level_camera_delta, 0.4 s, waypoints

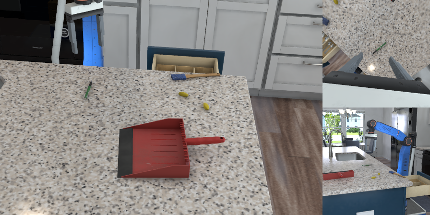R -236 758 1523, 6 99 -9, -79 0 -62, 100. Camera 1849, 3 56 83, 100 -5 0

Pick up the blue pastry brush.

R598522522494544497492
